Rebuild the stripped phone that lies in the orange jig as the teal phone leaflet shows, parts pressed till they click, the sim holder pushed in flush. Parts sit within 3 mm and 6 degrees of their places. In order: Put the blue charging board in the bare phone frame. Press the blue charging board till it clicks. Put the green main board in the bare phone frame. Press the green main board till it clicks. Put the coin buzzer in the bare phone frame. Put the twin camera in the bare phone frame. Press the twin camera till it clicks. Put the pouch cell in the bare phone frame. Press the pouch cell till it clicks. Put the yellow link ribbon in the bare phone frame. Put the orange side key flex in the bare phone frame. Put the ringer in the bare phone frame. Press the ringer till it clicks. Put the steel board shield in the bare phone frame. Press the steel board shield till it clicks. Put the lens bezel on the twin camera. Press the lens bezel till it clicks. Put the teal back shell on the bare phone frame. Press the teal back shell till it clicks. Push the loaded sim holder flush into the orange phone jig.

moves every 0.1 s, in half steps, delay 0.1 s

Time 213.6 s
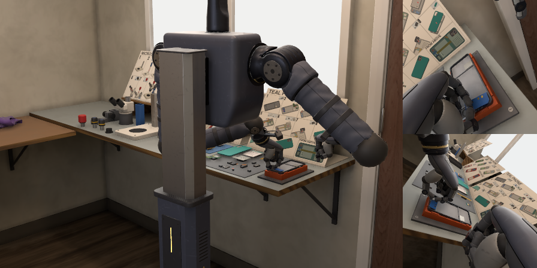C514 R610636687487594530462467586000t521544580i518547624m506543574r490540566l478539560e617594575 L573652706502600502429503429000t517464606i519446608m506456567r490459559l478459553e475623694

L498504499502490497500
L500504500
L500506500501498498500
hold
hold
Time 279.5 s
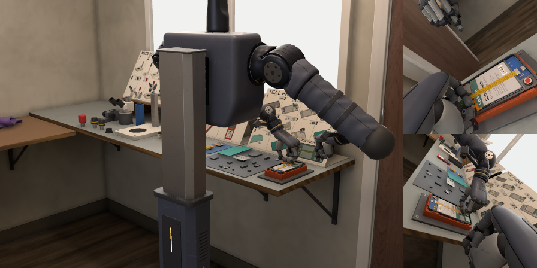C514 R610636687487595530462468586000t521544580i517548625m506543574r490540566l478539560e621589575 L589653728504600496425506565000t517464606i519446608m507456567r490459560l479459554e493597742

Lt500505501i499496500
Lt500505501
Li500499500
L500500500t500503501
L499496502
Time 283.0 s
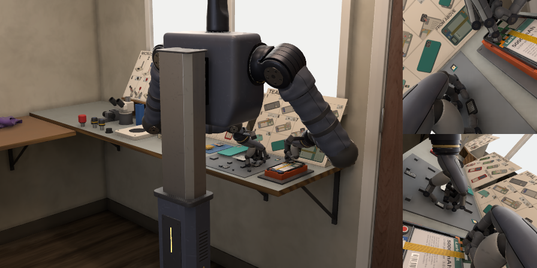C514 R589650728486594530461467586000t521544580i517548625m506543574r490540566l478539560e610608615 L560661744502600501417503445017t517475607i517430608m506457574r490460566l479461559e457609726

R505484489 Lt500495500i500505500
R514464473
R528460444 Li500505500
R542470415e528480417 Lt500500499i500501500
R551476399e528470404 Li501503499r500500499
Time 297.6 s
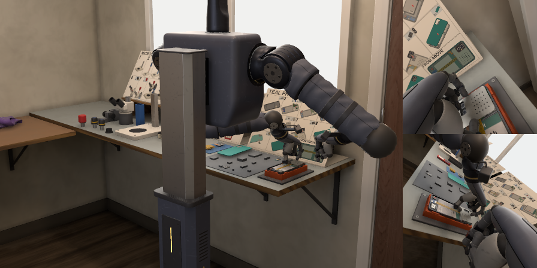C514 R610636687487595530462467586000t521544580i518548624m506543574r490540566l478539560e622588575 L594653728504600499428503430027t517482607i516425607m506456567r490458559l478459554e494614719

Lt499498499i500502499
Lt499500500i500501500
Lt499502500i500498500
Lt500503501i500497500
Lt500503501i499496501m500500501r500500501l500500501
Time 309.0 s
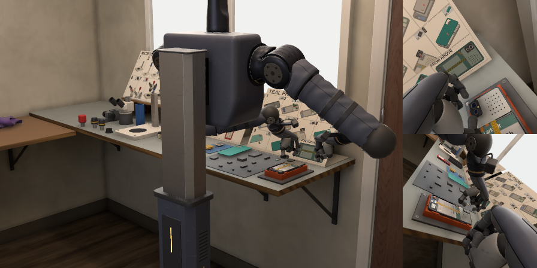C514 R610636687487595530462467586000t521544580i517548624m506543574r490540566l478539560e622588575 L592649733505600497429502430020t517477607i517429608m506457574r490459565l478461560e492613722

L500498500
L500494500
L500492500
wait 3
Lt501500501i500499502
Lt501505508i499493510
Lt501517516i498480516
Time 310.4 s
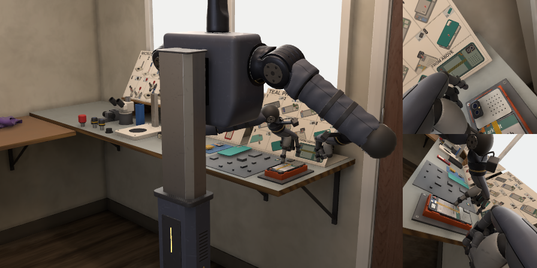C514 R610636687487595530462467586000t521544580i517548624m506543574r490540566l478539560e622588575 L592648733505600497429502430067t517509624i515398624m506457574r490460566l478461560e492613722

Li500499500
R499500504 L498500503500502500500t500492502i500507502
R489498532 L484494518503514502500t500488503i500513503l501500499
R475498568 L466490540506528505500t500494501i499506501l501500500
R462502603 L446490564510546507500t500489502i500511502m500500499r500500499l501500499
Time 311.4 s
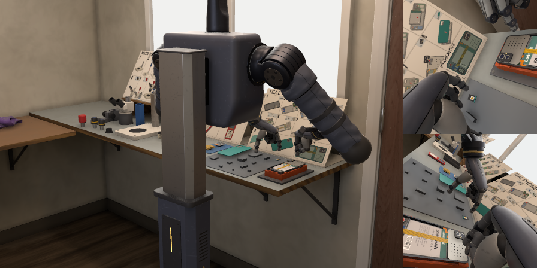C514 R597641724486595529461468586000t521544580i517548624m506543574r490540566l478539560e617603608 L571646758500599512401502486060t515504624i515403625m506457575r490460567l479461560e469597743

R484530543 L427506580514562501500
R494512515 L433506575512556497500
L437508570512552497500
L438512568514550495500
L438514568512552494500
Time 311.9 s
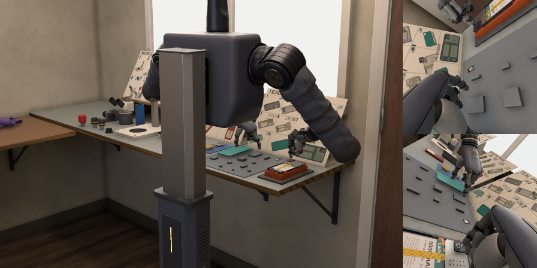C514 R594646732486595530461467586000t521544580i517548624m506543574r490540566l478539560e613606619 L552648778511597523408501539060t515504624i515403625m506457575r490460566l478461559e455582751

L442520562510548493500
L451522554508542493500
L467516535505528496500
L488506513504512498500
L499500502
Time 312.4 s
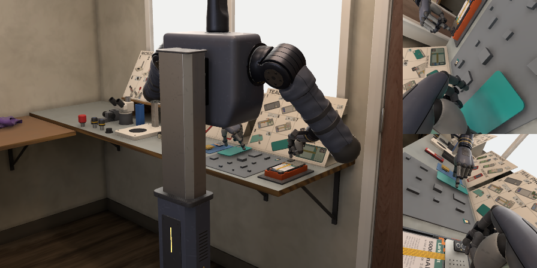C514 R594646732487595530462467586000t521544580i517548624m506543574r490540566l478539560e613606619 L540652792524594524427502568060t515504624i515403625m506457575r490460566l478461559e456583751

hold
L500500500
R500506500 L500510500
R500514500 L498522499502502501500
R499518502 L498524499
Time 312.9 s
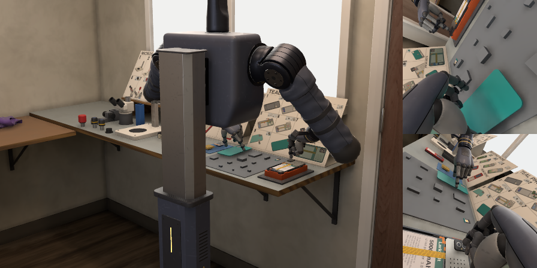C514 R594647732487595530461467586000t521544580i517548624m506543574r490540566l478539560e613606619 L540654792524594524427501568060t515504624i515403625m506457575r490460566l478461559e457583751

R499514502 L500518500e509500501
R500514500i499504502 L502508501e505498504
R501520498i499504502
R501520498i499503501 L502502501
Ri500501500
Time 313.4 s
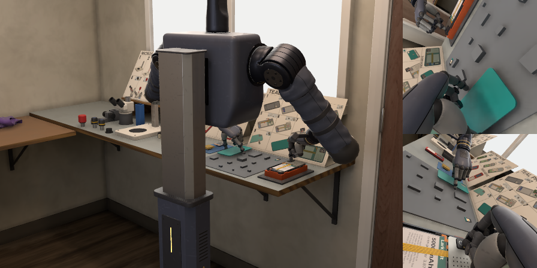C514 R594649732486594531462466586000t521544580i517547624m506543574r490540566l478539560e612606619 L540657791524594525427501569060t515504624i515403625m506457575r490460566l478461559e458584751

hold
R500518500i500502501
Ri500501500
Ri499503501
Ri499503501
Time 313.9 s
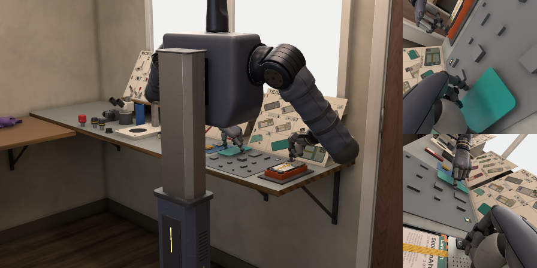C514 R594648732486594531462466586000t521544580i518546624m506543574r490540566l478539560e612607619 L540657792524594525427501569060t515504624i515403625m506457575r490460566l478461559e458584751

Ri500501500 L502502504
Ri499502501
hold
Ri499504501
Ri499504501
R501514496 Lt500494500i500507500
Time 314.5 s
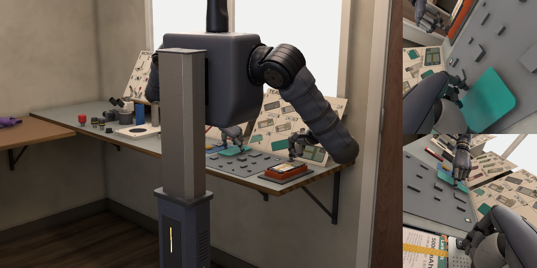C514 R594648732486594531462466586000t521544580i517547624m506543574r490540566l478539560e612607619 L540657792524594525427501569060t515504624i515403625m506457575r490460566l478461559e459584751

R504494488i499506502
R511476471i499506502 L502504501t500494500i500506500
R523466438i500499500 Lt500495500i500507500
R533468403i501496499 Lt500498500i500503500
R540474388 Lt500494501i500508501m500500499r500500499
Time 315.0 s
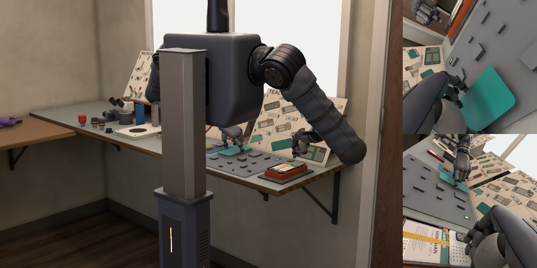C514 R597644722487595530462468586000t521544580i517552626m506543574r490540566l478539560e615605612 L541657792524594524427501569050t515498624i515410625m506457575r490460566l478461559e459584751

R541476389 Lt500489501i500511501m500500497r500500497l501500497
R540478391 Lt500488501
R538478397 Li501511500m500500497r500500497
R532480412 L499500502m500500497r500500497l501499497
R523486435 Lm500500497
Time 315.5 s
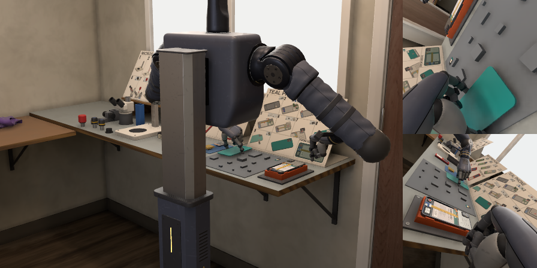C514 R608637694487595530462467586000t521544580i517548625m506543574r490540566l478539560e621594583 L541657792524594524427501569049t515498625i515411625m506456571r490460563l479461557e459584751

R512494467 Lm500500497r500500497
R504498491 Lm500500497r500500497l500500498
hold
Lm500500497r500499497l500500498
hold
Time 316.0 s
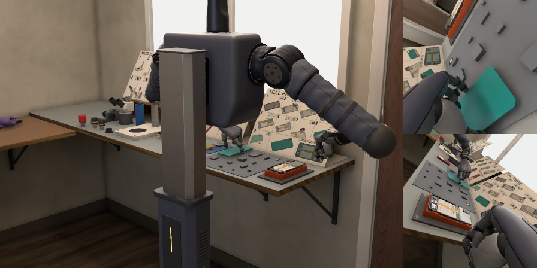C514 R610636687487595530461467586000t521544580i517548625m506543574r490540566l478539560e622588575 L540657792524594524427501569049t515498625i515411625m506456566r490460559l479460553e459584751

Lm500500497l500499499
hold
L498500499m500499498r500499499l500499499
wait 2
L501498498r499499499l500499500
L503490492
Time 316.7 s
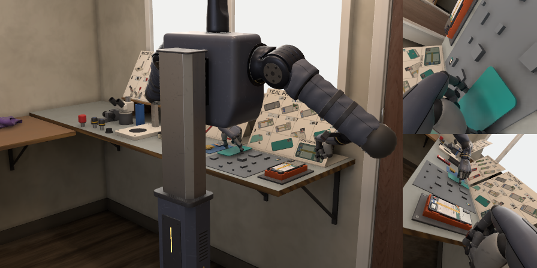C514 R610636687487595530462467586000t521544580i517548625m506543574r490540566l478539560e622588575 L540657792524594524427501569050t515498625i515411625m506455563r490458557l478459551e458584751

L510482483
L527474456
L546470423500502500500
L559472402
L565474394498502499500e505496504
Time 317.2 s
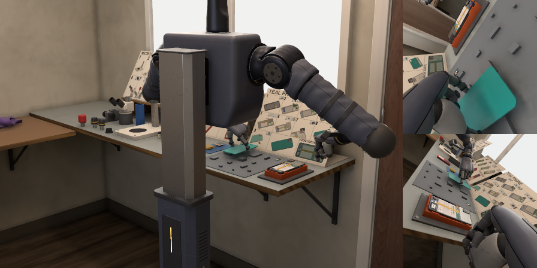C514 R610636687487595530461467586000t521544580i517548625m506543574r490540566l478539560e622588575 L548651780524594525428500569050t515498625i515411625m506455563r490458556l478458551e456583751

L568480389498502499500
L567486388
L567488388500502500500
L568488389498504499500
L568492389
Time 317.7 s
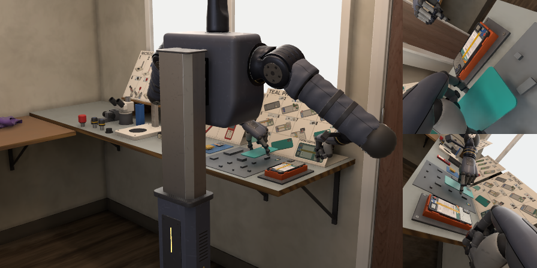C514 R610636687487595530462467586000t521544580i517548625m506543574r490540566l478539560e622588575 L564647753525594524429501570050t515498625i515411625m506455563r490458556l478458551e461585751

L566496389
L564502391500502500500
L561508396
L546512420
L531514451498502499500
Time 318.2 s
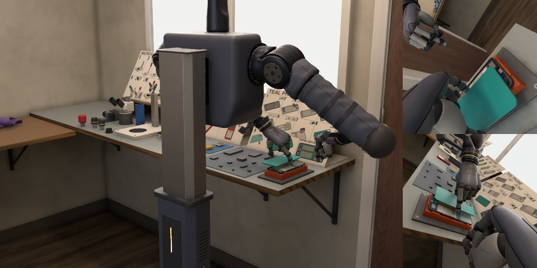C514 R610636687487595530462467586000t521544580i517548625m506543574r490540566l478539560e622588575 L583647722525594523430501572050t515498625i515411625m506455563r490458556l478458551e477595746

L514510478
hold
hold
hold
L498506499
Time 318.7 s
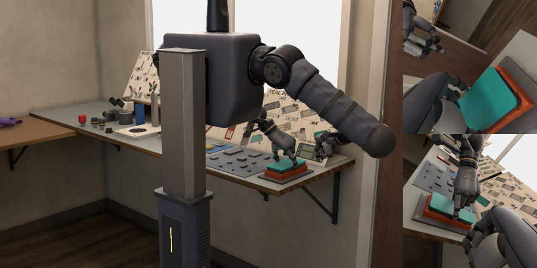C514 R610636687487595530461467586000t521544580i517548625m506543574r490540566l478539560e622588575 L586649717526594522431502572050t515498625i515411625m506455563r490458556l478458551e482598743

L498512499500498503500
L498510499
L500504500500500500500
Lt502489500r500499500
hold
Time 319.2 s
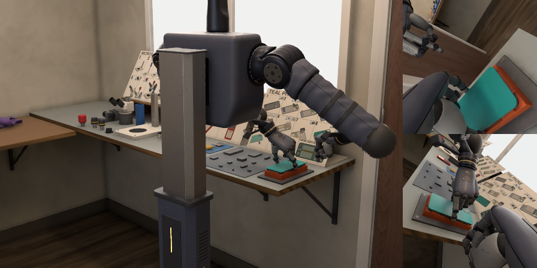C514 R610636687487595530462467586000t521544580i517548625m506543574r490540566l478539560e622588575 L586651717525594522431501572050t515498625i515411625m506455563r490458556l478458551e482598743

Lt501491500i500508500
Lt500497500i500503500
Lt499501500i500499500r500501500
Lt499502500i500498500
Lt499503500i500497500
hold
Li500497500m500500502r500500501l500501501
Lt500499500m500501506r500501504
Ll500502503
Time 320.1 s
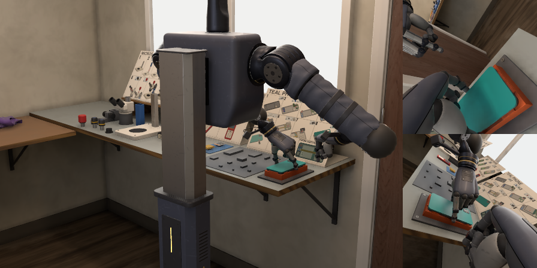C514 R610636687487595530462467586000t521544580i517548625m506543574r490540566l478539560e622588575 L586651717525594522431501572056t514502624i515407625m506455563r490458557l478458551e482598743

L498496499t501499500m500500506r500501507l501502506
L498490499m500500506l501501504
L497476498m500500505r500500504l501500503
L495468496r500500502l500500502
L497478498
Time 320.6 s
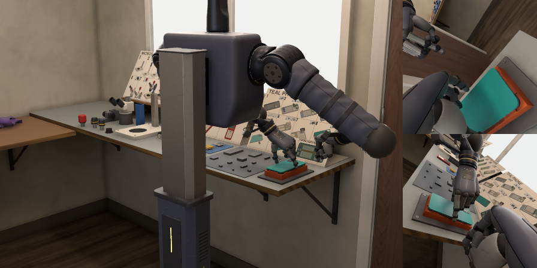C514 R610636687487595530462467586000t521544580i517548625m506543574r490540566l478539560e622588575 L586648717525594522431501572055t515500624i515406625m506456573r490459564l478460557e482598743

Lm500500501
L500498500r500500501l501500501
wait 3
Lt500501500i500499500
Lt500503500i500496500
Lt500507500i500493500
Lt500510499i500491499
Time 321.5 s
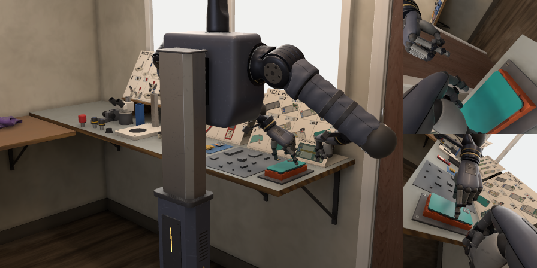C514 R610636687487595530462467586000t521544580i517548625m506543574r490540566l478539560e622588575 L585645717525594522431501572058t515502624i515403625m506456574r490459566l479461559e482597744

Lt500508499i500493499
Lt500505499
hold
Li500499500
hold
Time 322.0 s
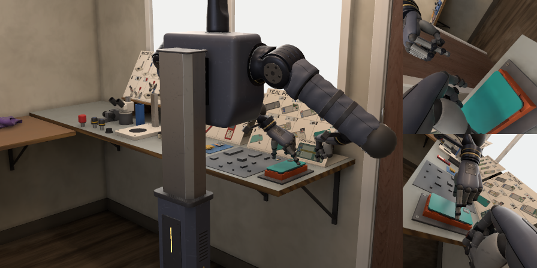C514 R610636687487595530462467586000t521544580i517548625m506543574r490540566l478539560e622588575 L585645717525594522431501572072t515512623i515394623m506456574r490459566l479461559e482597744

R498500503 L500500503500498500500t500497501i500508502
R485500521 L502494531495480504500t500489501i500512502
R465500544 L502488568489456509500t500489501i500512501
R448508568 L501494607482434511500t500488500i500512494
R435516586 L501506632476420510500t500491497i500512489
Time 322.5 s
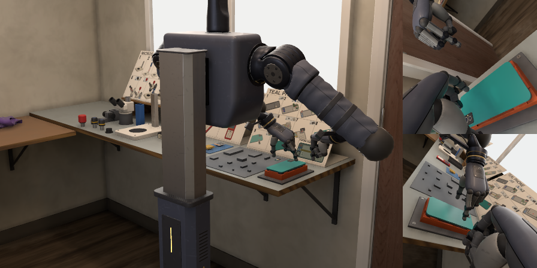C514 R605636693486594530462467586000t521544580i517548625m506543574r490540566l478539560e622591579 L585644726516596521417502555055t515502624i515407625m506456574r490459566l479461559e481597744

R429526594 L501518642472414507500t500489490i501513483
R431532591 L499526640472414504500t500488483i501510487
R445536572 L497532619477426501500t501491485i502510493
R462536549 L498534590484444498500t501489491i501510499
R480524525 L499524549492468497500t501489497i501512500
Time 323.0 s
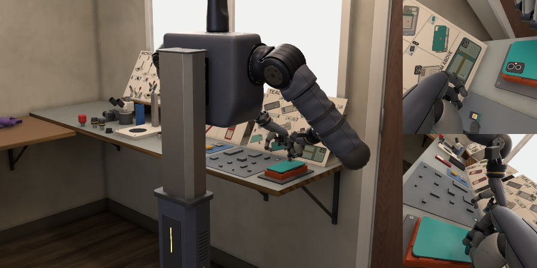C514 R589645716486595529461468586000t521544580i517548625m506543574r490540566l478539560e614605601 L584650760502600503401502485028t516485608i517427607m506456574r490459566l479461559e481598742

R494508508 L501510516498488499500t501488499i501512500
Lt501491500i501510500
Li501505500
Lt500494500i500503500
Lt500493500
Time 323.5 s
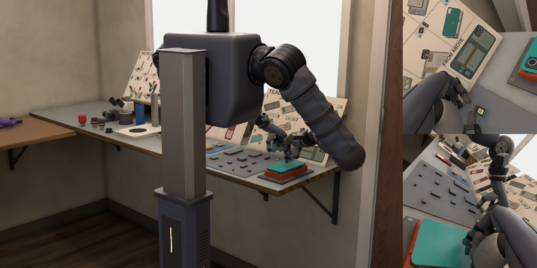C514 R587647718487595530461467586000t521544580i517548625m506543574r490540566l478539560e612607605 L584652764502600500403502475007t517471607i518441608m506456574r490459566l479461559e482600741

Lt500502499i501503499m500500499r500500499
Lt501496496i502510495m500500498r500500498l500500499
R498502499 Lt500498500i500501500m500500501r500501500l500500501
R498512499 Lt500498501i499498501m500500501r500500501
R498520499 Lt500500501i499496502r500500501l500500501
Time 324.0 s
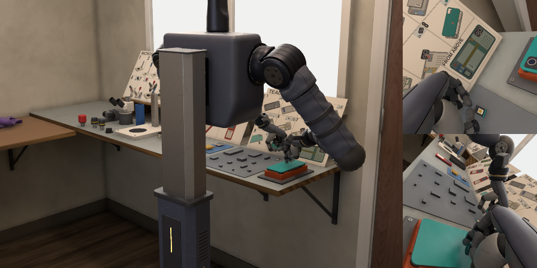C514 R587647718487595530462467586000t521544580i517548625m506543574r490540566l478539560e612607605 L584653764502600501403503476000t518465605i519446606m506457574r490460566l479461559e482600741

R498520499 Lt500499500i500497501
R500518500i500499500 Lt500499500
R500524500498500499500i500499500
R500530500
R500530497i499501500 L500502503
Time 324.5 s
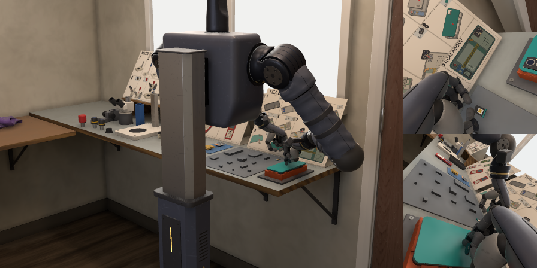C514 R587649718486594531462466586000t521544580i518546624m506543574r490540566l478539560e611608605 L584652764503600501403503476000t518464606i519442608m506456574r490460566l479461560e482600741

hold
Ri499502501
Ri500499500
R501522496i499500500
R507496490i499502501
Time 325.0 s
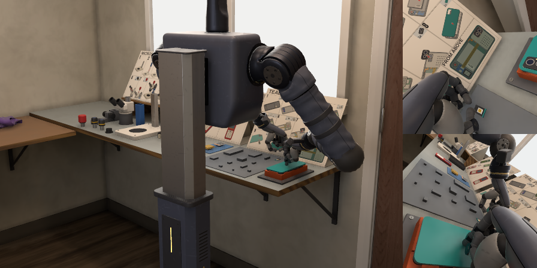C514 R587649718486594532462466586000t521544580i517547624m506543574r490540566l478539560e611608605 L584652764503600501403503476000t518464606i519442608m506456574r490460566l479461560e482600741

R518470476i499502501
R544456443
R566458409i500499500
R577466395
R575468401
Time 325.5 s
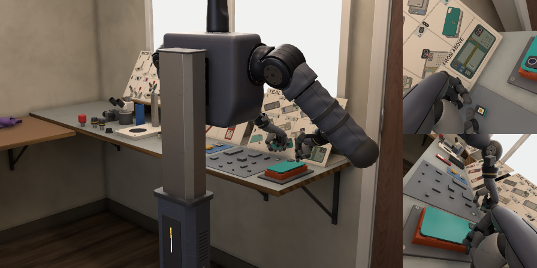C514 R595642706487595530462468586000t521544580i517548625m506543574r490540566l478539560e618601593 L584653764503600501403503476000t518464606i519442608m506456574r490460566l479461560e482600741

R564474418
R548480441
R524490468
hold
hold
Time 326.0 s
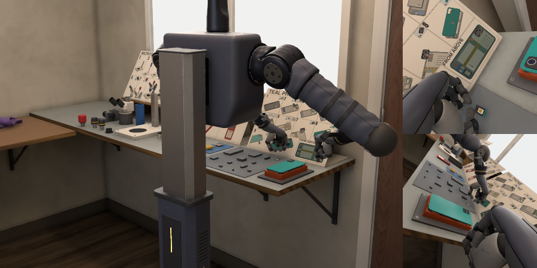C514 R610636687487595530461467586000t521544580i517547624m506543574r490540566l478539560e623587575 L584652764503600501403503476000t518464606i519442608m506456574r490460566l479461560e482600741

R502500501
hold
L500506500
L502524501
L503542502
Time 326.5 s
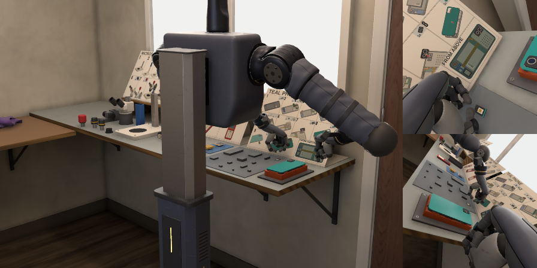C514 R610636687487595530462467586000t521544580i517547624m506543574r490540566l478539560e623587575 L584653764503600501403503476000t518464606i519442608m506456574r490460566l479461560e482600741

L502540501
L500526500
L500516500
L500512500
hold
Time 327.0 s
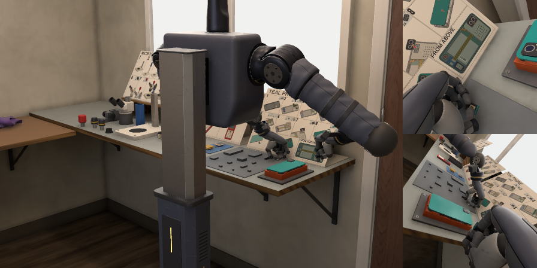C514 R610636687487595530462468586000t521544580i517547624m506543574r490540566l478539560e623587575 L585661764503600501403503476000t518464606i519442608m506456574r490460566l479461560e484602739

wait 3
L497506500t500500501
hold
hold
L508504493t500501502
L516504485i499501500
L520506480
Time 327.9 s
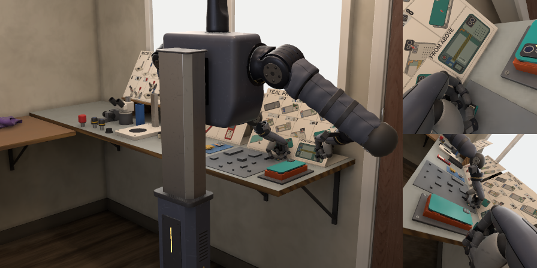C514 R610636687487595530461468586000t521544580i517547624m506543574r490540566l478539560e623587575 L586661763503600501403503476000t517463606i519442608m506456574r490460566l479461560e484602739

L518506479t501502502
L511506485
hold
L500502497
L500496497
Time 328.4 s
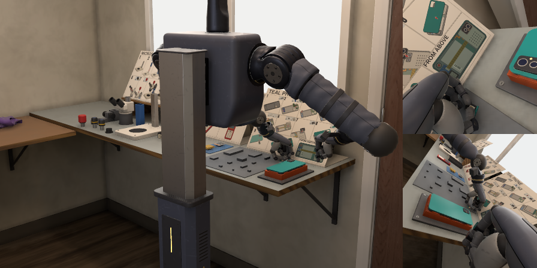C514 R610636687487595530462467586000t521544580i517547624m506543574r490540566l478539560e623587575 L589661760503600501403503476000t517463606i518443608m506457574r490460566l479461560e487603737

L498484499
L500474500
L500478500t500500499
Lt500499499
hold
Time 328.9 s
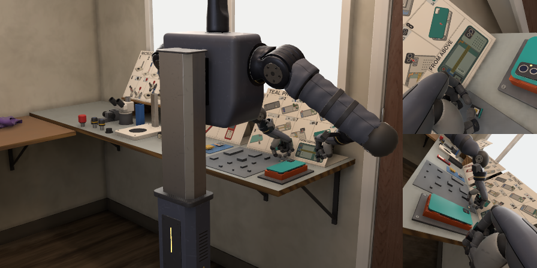C514 R610636687487595530462468586000t521544580i517547624m506543574r490540566l478539560e623587575 L589657760502600501403503476000t518465607i518443608m506457574r490460566l479461560e486602738

hold
L500496500500528500500t499504500i499495500
L498494499500556500500t499506500i499493500
L498496499500572500500
L497500498499580502500e539460528
L500500497498580499500
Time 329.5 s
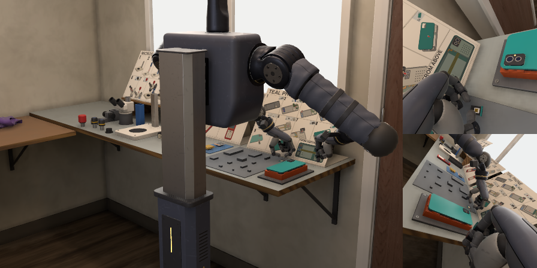C514 R610636687487595530462468586000t521544580i517547624m506543574r490540566l478539560e623587575 L589657760502600500400502509008t517469607i518436608m506457574r490460566l479461560e489597743

L501502496498574499500
L499504494498554499500
hold
L500500500500506500500
hold
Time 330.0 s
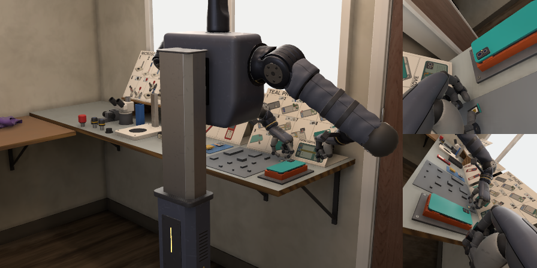C514 R610636687487595530462468586000t521544580i517547624m506543574r490540566l478539560e623587575 L588658759502600498419503559009t517470607i518436608m506457574r490460566l479461560e500592745

L500500500
hold
L498508499
L497520498502498501500
L497524498
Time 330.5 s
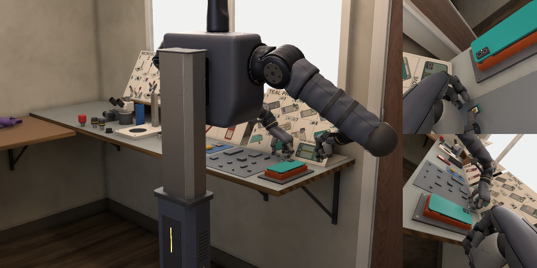C514 R610636687487595530462468586000t521544580i517547624m506543574r490540566l478539560e623587575 L588658759502600498419503559009t517470607i518436608m506457574r490460566l479461560e501592744

L498518499
L500510500
hold
hold
R507516520511490505500 Lt501495500i501505500
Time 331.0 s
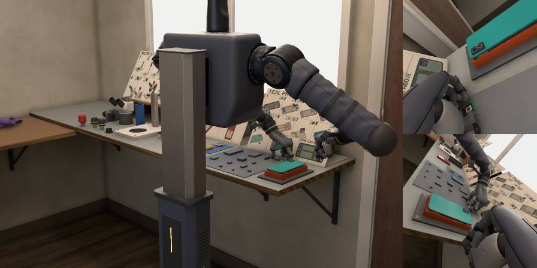C514 R610636687487595530462468586000t521544580i517547624m506543574r490540566l478539560e623587575 L588662759502600499419502558009t517470607i518436608m506457574r490460566l479461560e502593743

R515530541523480512500
R522540555531474518500 Li500505500
R522544561534470522500 Lt500498500i500505500
R521542563535470523500 Lt500501499i500502499m500500499r500500499l500500499
R518538557531474522500 Lt500499498i501503498m500500497r500500497l500500497
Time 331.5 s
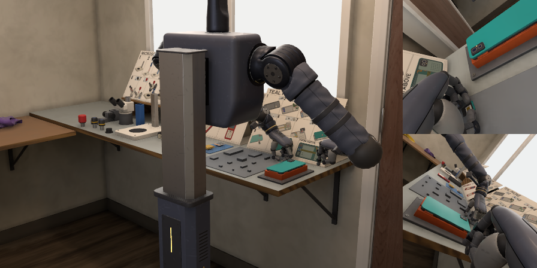C514 R613643698469584544453446570000t521544580i517547624m506543574r490540566l478539560e616601590 L588662758502600499419502558004t518467607i518440608m506457574r490460566l479461560e502593743

R516532546524478518500
R508518526513486509500 Lt500496499i501503499m500500497r500500497
Lt499497499m500500497r500500497l501499498
hold
Lt500497499i500504499m500500497r500499497l501499498
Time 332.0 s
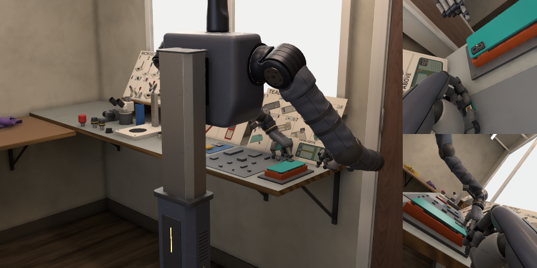C514 R615649708450569552452428550000t521544580i517547624m506543574r490540566l478539560e613606613 L588662759502600499419502558004t518467606i519440608m506456570r490460562l478460557e502593743

hold
Lt500498499i500503499l500500498
Lt500497499m500500499r500499499
hold
L500500500
L501492498500496500500
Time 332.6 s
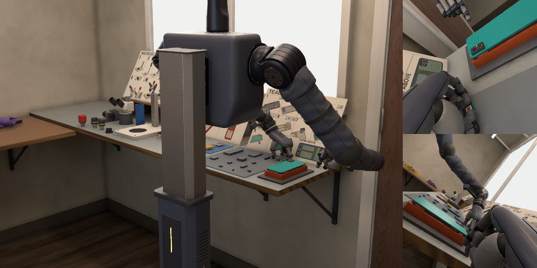C514 R616649708450570551451429550000t521544580i517547624m506543574r490540566l478539560e613606613 L588662758502600499419502558004t518467607i518441608m506456567r490458559l479459553e502593743

L503478492500492500500
L509458474500476500500
L517444453500460500500
L520442438500448500500
R500500500 L523448430497442500500
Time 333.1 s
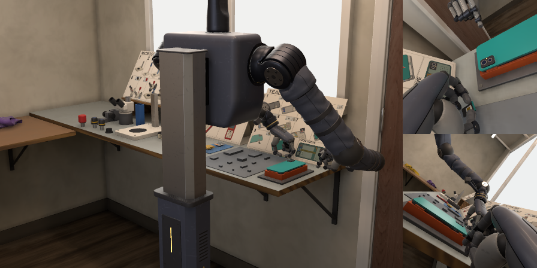C514 R616649708450570551451429550000t521544580i517547624m506543574r490540566l478539560e613606613 L590654753501600500410501544004t517467607i518441608m506456567r490458559l479460553e494593745

L527464423496436499500e486528478
L530474421498430499500e505546456
L531484416498424499500
L532492415498422499500
L531512416498424499500
